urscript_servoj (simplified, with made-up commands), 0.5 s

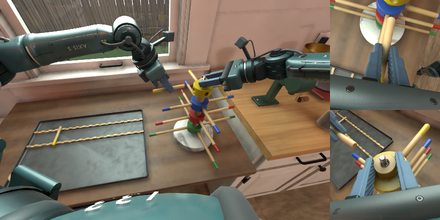R joints 107 17 -127 73 9 34 -91, 570 60 318, 10 86 -50, 99 -11 0, 31. L joints 90 57 -85 111 -89 64 3, 494 161 316, 32 -41 -85, -79 -62 0, 11. Torso joints 489. Base. Head 21 45. Camera 106 29 620, 66 25 -71, 36 -93 0
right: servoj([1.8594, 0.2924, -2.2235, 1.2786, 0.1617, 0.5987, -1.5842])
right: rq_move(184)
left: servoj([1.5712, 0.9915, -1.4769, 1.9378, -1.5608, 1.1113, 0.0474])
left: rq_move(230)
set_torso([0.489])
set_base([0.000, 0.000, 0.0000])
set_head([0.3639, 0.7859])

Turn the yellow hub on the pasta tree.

right: servoj([1.8618, 0.2935, -2.2236, 1.2822, 0.1633, 0.5956, -1.5822])
right: rq_move(208)
left: servoj([1.5288, 0.9079, -1.5072, 1.8763, -1.6197, 1.0588, 0.0631])
left: rq_move(255)
set_base([0.000, 0.000, -0.0002])
set_head([0.3614, 0.7854])
